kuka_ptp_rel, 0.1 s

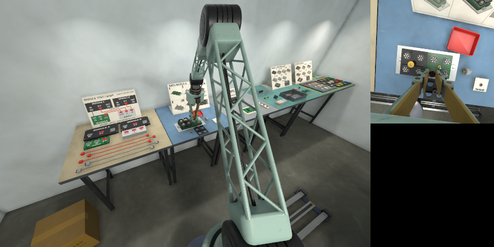R joints 18 48 87 0 44 -18, 864 -274 936, 0 0 -100, 0 -100 0, 24. Torso joints 152. Camera 59 174 1594, 72 -32 -62, -41 -91 0

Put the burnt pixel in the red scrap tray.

PTP_REL {A1 0.19, A2 0.01, A3 -1.70, A4 0.00, A5 1.73, A6 -0.19}
GRIP(0.3)
